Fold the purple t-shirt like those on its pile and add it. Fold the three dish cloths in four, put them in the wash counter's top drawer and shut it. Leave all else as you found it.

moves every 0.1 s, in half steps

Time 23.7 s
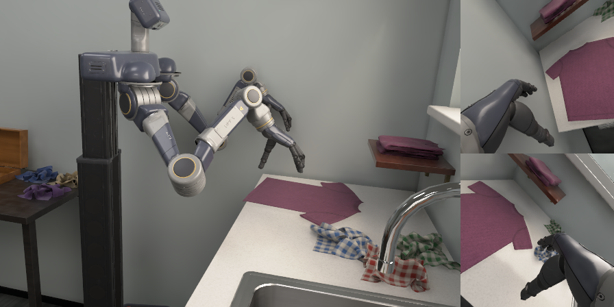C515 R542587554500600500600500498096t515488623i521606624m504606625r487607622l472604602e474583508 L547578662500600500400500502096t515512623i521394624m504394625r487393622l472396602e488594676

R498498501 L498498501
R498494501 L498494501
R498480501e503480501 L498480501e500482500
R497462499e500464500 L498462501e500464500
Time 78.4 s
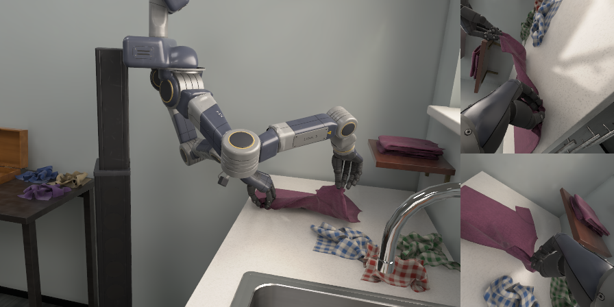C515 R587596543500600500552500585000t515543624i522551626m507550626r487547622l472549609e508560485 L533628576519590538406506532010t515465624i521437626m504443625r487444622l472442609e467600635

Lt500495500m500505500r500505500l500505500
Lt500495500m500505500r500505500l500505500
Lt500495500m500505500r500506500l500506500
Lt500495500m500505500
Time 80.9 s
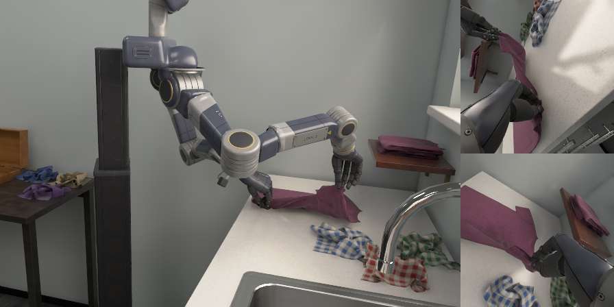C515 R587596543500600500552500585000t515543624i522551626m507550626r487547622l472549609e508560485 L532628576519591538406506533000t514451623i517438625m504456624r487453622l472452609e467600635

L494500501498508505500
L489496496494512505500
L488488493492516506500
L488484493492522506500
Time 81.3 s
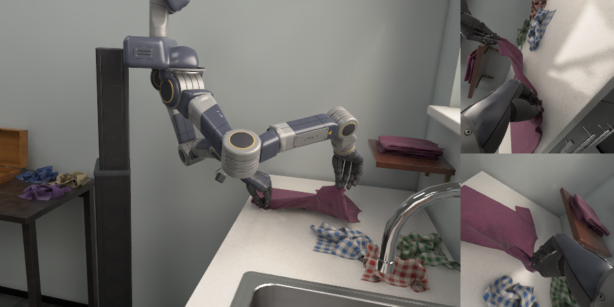C515 R587596543500600500552500585000t515543624i522551626m507550626r487547622l472549609e508560485 L531627574519592533409504541000t515451623i517438625m504456624r487453622l472452609e465601637

L488484493492526506500
L486488494492526506500
L488490493493528508500
L488492495495530509500
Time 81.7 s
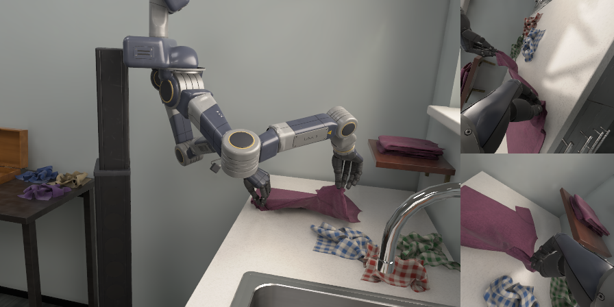C515 R587596543500600500552500585000t515543624i522551626m507550626r487547622l472549609e508560485 L529624572519595524419502558000t515451623i517438625m504456624r487453622l472452609e462602640

L487494495495528507500
L487494495495528507500
L487492495495528509500
L488494497495528509500
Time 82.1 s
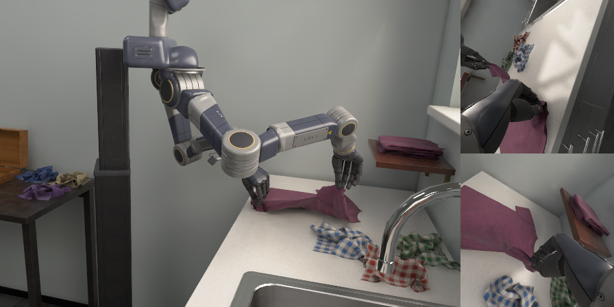C515 R587596543500600500552500585000t515543624i522551626m507550626r487547622l472549609e508560485 L526623570518597516433500574000t515451623i517438625m504456624r487453622l472452609e461603642

L490496498495530507500
L490496498495530507500
L490494498497528508500
L491494500497528508500
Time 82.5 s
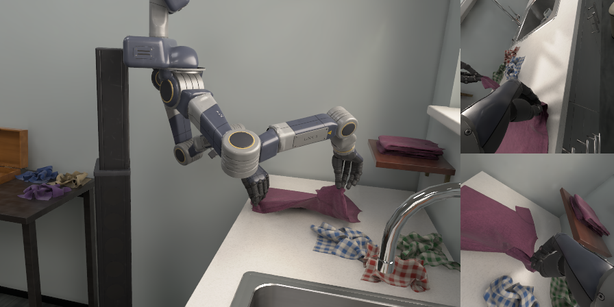C515 R587596543500600500552500585000t515543624i522551626m507550626r487547622l472549609e508560485 L524622569515598510451499587000t515451623i517437626m504456624r487453622l472452609e462602644

L493496499495528509500
L493498499496528511500
L494496501498528510500
L494496501498528510500
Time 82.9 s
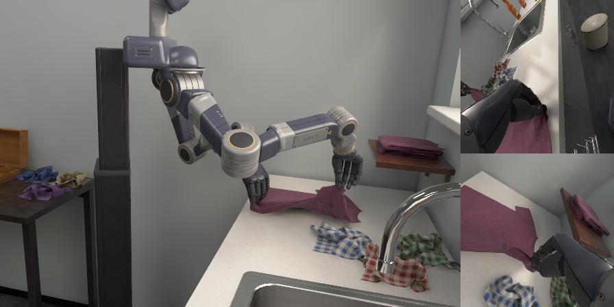C515 R587596543500600500552500585000t515543624i522551626m507550626r487547622l472549609e508560485 L523622569510599505471498596000t515451623i517437626m504456624r487453622l472452609e466601644

L494496501497528508500
L494496501497528508500
L494496501498526510500
L494498501498524510500
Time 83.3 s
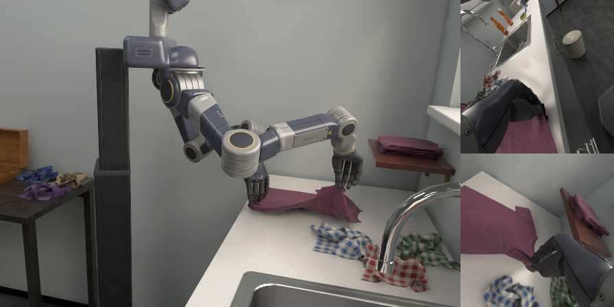C515 R587596543500600500552500585000t515543624i522551626m507550626r487547622l472549609e508560485 L522621569503600502492498600000t515451623i517437626m504456624r487453622l472452609e472599645

L494498501497520508500
L496498502498516505500
L498498501499510503500
L496498502499506503500
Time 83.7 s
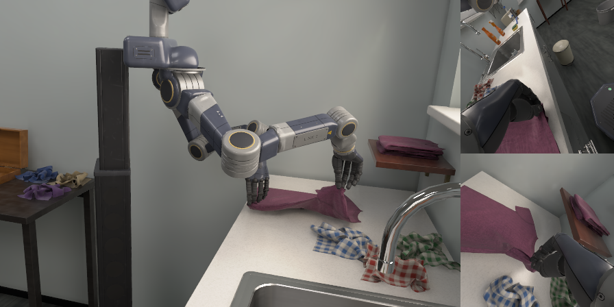C515 R587596543500600500552500585000t515543624i522551626m507550626r487547622l472549609e508560485 L522621568499600500505500600000t515451623i517437626m504456624r487453622l472452609e475597644

L496500502
hold
hold
hold
R498496505 L497498504499500498500
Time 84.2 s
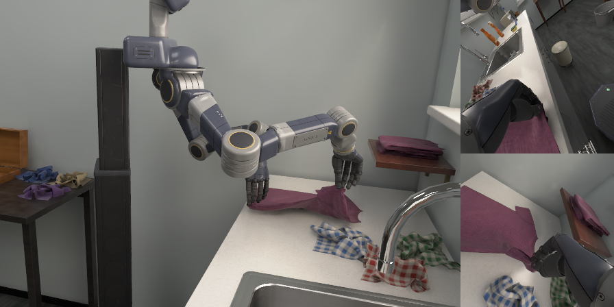C515 R587596543500600500552500585000t515543624i522551626m507550626r487547622l472549609e508560485 L522621568498600500506500600000t515451623i517437626m504457624r487453622l472452609e476597644

R500494513 L498498505497502499500
R504492522500502500500 L499496507491504500500
R507490532 L499496512487504500500
R509490542499504498500 L498496514484506499500
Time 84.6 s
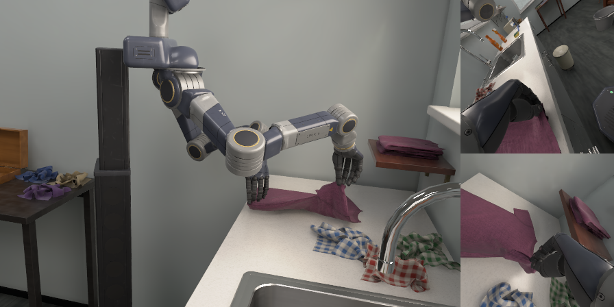C515 R588594548500600500553500585000t515543624i522551626m507550626r487547622l472549609e511559487 L522621570499600493509507599000t515450623i517437626m504457624r487453622l472452609e474597645

R510492548e527488518 L498496514482508500500i503525490
R511494550500502500500e530486521 L499496516480508501500
R513498549500504500500 L499498516480508501500
R511504550500504500500 L502498517481506503500
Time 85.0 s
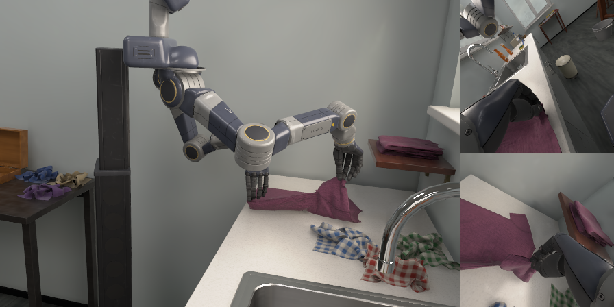C515 R591594559500600500556500583000t515543624i522551626m507550626r487547622l472549609e516557491 L522620572497598479515522597000t515450623i516437626m504457624r487453622l472452609e470599647

R512508552500504500500 L502500517481506503500
R514516551499504498500 L500502518481506503500
R511522550499504498500 L500502518482504504500
R509526547502504499500 L501500515482504504500
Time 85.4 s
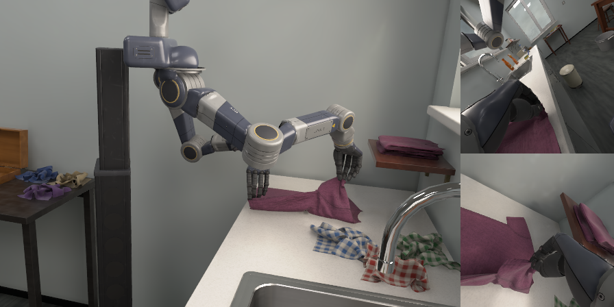C515 R595598570500600500558500581000t515543624i522551626m507550626r487547622l472549609e522558498 L523620575494594465517535592000t515450623i516437626m504456624r487453622l472452609e467600648

R510530544500504500500e519504531 L501502515481504503500
R509532540496504502500e522498531 L501502515483502502500
R510532538495504503500 L500502513486502503500
R508534534493504504500 L500504513487500504500
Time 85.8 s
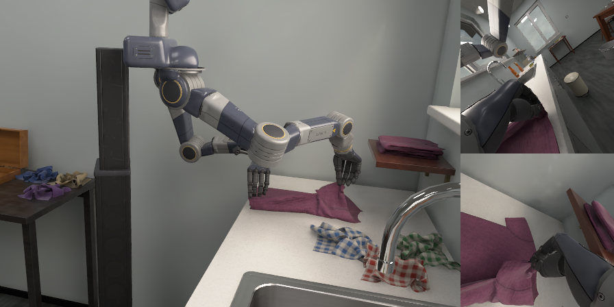C515 R597606578498600497560504580000t515543624i522551626m507550626r487547622l472549609e526559505 L523621578491588454518547586000t515450623i516436626m504457624r487453622l472452609e466601649

R506538535494502505500 L502506513486500503500
R506542530494502505500 L499506512487500502500
R504544527491502504500 L499506512488500503500
R502540523493502504500 L500506509490500503500
